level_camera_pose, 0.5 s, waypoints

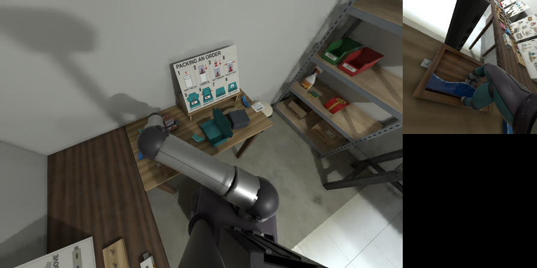R -185 801 314, 5 100 6, 28 4 -96, 32, tips 15 17 124, 24 65 125, 6 65 125, -10 42 56, -22 42 51. Base. Camera 1632, 0 88 48, 100 0 0
R454700328505600506528504404032t500500500i500500500m500500500r500500500l500500500 B500500500

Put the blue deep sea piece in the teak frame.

R454700328505600506528504404049t500491500i500515500m500514500r500499502l501499501
